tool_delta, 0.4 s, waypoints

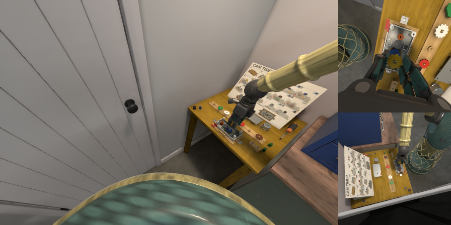R 382 516 419, 0 100 0, 86 0 52, 35. Camera 1413, 0 72 70, 100 0 0

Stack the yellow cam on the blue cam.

R499501526500500500494
